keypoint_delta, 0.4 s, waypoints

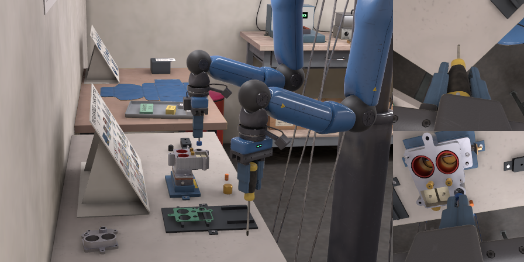R 16 578 1837, 0 100 0, -13 0 99, 4. L 141 569 1396, 0 100 0, 79 0 61, 29. Base. Camera 746, 1 30 96, 100 -2 0

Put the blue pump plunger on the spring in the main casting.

R500507500500499505502499496 L500500500477500482523500518 B500500500
